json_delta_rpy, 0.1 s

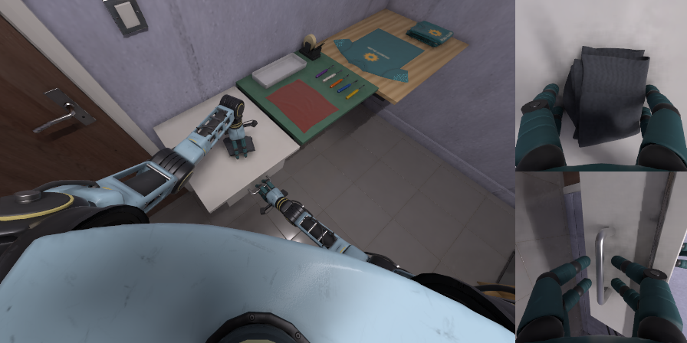R 398 51 44, 55 67 -50, 32 38 87, 27, tips 19 -22 131, 19 21 131, -19 22 131, -19 -22 131. L 549 197 141, -1 0 -100, -89 -47 0, 112, tips 18 66 131, 19 -66 131, -19 -66 131, -19 66 132. Base. Camera 115 13 799, 43 9 -90, 21 -98 0

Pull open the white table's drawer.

{"right": {"position": {"x": -0.1, "y": -0.3, "z": -0.3}}}
